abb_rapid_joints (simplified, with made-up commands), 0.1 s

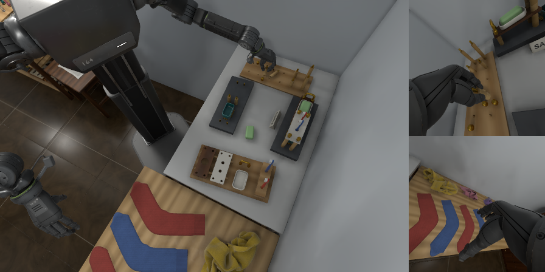R joints -31 129 2 125 46 -28 89, 470 -320 336, 0 0 -100, 100 0 0, 81, tips 13 -10 103, 18 89 104, 3 90 105, -11 90 102, -24 88 86. L joints -31 26 36 98 18 -53 35, 265 583 99, 0 0 -100, -58 -82 0, 9, tips 13 -29 105, 20 -50 105, 5 -50 105, -8 -36 47, -19 -35 43. Torso joints 922. Base. Camera 748 12 978, -37 15 -92, 54 84 -8
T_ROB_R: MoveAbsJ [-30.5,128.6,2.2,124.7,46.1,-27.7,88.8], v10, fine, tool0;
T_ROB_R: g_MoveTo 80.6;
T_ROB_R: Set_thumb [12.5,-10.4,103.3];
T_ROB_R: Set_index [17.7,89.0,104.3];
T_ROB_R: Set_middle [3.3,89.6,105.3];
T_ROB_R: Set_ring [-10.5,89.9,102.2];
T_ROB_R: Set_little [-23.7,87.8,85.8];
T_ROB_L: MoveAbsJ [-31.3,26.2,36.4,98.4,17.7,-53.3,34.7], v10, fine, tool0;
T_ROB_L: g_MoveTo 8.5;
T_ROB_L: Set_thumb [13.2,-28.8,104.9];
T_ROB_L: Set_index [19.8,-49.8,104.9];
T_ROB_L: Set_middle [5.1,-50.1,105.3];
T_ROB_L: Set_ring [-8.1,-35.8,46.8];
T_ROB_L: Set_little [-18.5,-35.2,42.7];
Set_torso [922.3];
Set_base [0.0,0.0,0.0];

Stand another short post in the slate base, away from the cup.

T_ROB_R: MoveAbsJ [-30.5,128.5,2.2,124.7,46.1,-27.7,88.8], v10, fine, tool0;
T_ROB_L: MoveAbsJ [-30.5,13.7,34.9,111.2,1.4,-64.0,46.0], v600, fine, tool0;
T_ROB_L: g_MoveTo 0.0;
T_ROB_L: Set_thumb [14.0,-42.1,100.8];
T_ROB_L: Set_index [18.8,-44.8,103.1];
T_ROB_L: Set_middle [4.8,-42.6,101.9];
T_ROB_L: Set_ring [-8.2,-35.6,46.9];
T_ROB_L: Set_little [-18.0,-34.5,43.4];
